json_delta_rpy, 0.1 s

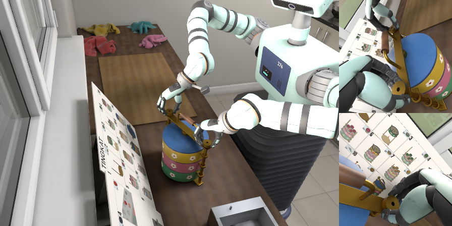R 552 72 211, 0 1 -100, 100 -5 0, 21, tips 11 22 104, 18 55 105, 3 55 105. L 476 246 211, -1 1 -100, -70 71 1, 21, tips 14 -23 105, 17 -56 105, 4 -55 105. Base. Camera 777 778 796, -24 -75 -62, -96 26 5

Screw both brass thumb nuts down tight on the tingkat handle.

{"right": {"position": {"x": 0.5, "y": 0.4, "z": 0.0}, "rotation": {"roll": -0.1, "pitch": -0.1, "yaw": -1.1}, "grip": 0.07}, "left": {"position": {"x": 0.2, "y": -0.4, "z": -0.2}, "rotation": {"roll": -0.2, "pitch": -0.2, "yaw": -1.0}, "grip": 0.07, "thumb": {"thumb_x": -1.4, "thumb_y": -0.3, "thumb_z": 0.2}}}
